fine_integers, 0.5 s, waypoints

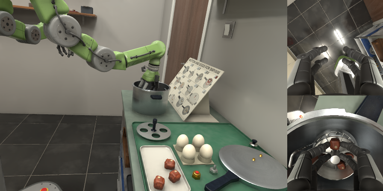R 598 -228 71, 2 15 -99, 99 -16 0, 24, tips 18 -19 147, 18 21 146, -18 19 146, -18 -19 146. L 465 436 193, 19 7 -98, 33 -94 0, 40, tips 18 28 147, 18 -28 146, -18 -28 146, -18 28 146. Base. Camera -147 -869 409, 70 63 -33, 69 -72 10
59829,-22770,7085,-23079,-19721,-1691,2391,1842,-1937,14659,1842,2054,14648,-1842,1870,14626,-1842,-1913,14622,46481,43607,19290,-30424,-5225,-3167,3980,1842,2794,14663,1842,-2786,14647,-1842,-2786,14647,-1842,2789,14647,0,0,0

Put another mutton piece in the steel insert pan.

59639,-22837,5244,-23156,-19791,-1735,2140,1842,-1837,14659,1842,1854,14648,-1842,1770,14622,-1842,-1818,14615,46464,43592,19301,-30413,-5222,-3157,4019,1842,2812,14665,1842,-2820,14654,-1842,-2821,14654,-1842,2823,14654,-1,3,1
